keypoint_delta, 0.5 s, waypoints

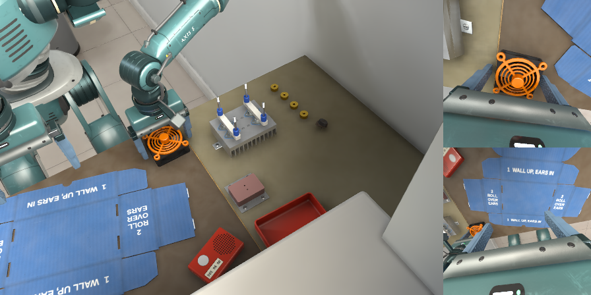R -342 471 330, 0 100 0, -87 0 -49, 110. L -195 658 536, 0 100 -1, -87 0 -49, 99. Base. Camera 1459, -8 79 61, 99 10 0

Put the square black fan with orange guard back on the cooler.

R500500500 L500500500519500511481500489 B500500500
